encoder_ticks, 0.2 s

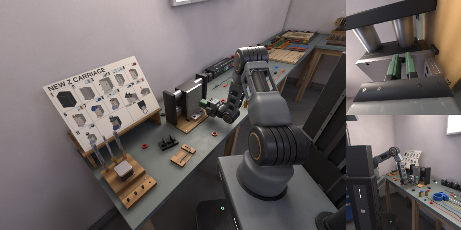R joints 94 56 113 -47 -83 -82, 157 -516 82, 67 -75 0, 0 0 -100, 15. Torso joints 479. Base. Camera 337 301 637, 0 -80 -61, -100 6 -8
3121,2690,3335,1517,1106,1110,15,479,0,0,2048

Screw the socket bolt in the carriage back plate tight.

3121,2693,3335,1517,1100,782,24,479,0,0,2048
